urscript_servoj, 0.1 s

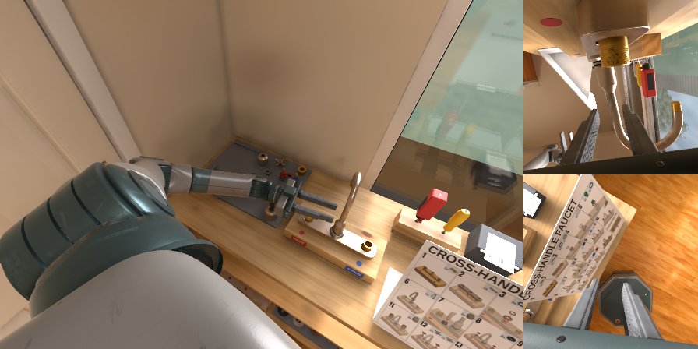R joints 103 58 -95 130 -81 90 -54, 463 -276 407, 0 0 -100, -82 -58 0, 40. L joints 17 52 -50 84 -9 47 -129, 551 220 167, 41 -91 0, 91 41 0, 40. Torso joints 872. Base. Head 47 48. Camera 108 58 815, 45 49 -75, 73 -68 0
servoj([1.7938, 1.0106, -1.6595, 2.2610, -1.4223, 1.5692, -0.9393]) # right
rq_move(176) # right
servoj([0.2909, 0.9071, -0.8796, 1.4732, -0.1655, 0.8123, -2.2476]) # left
rq_move(175) # left
set_torso([0.872])
set_base([0.000, 0.000, 0.0000])
set_head([0.8250, 0.8402])

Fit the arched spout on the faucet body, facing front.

servoj([0.3286, 0.9219, -0.9148, 1.4731, -0.2004, 0.8273, -2.2423]) # left
set_base([0.000, 0.000, 0.0004])
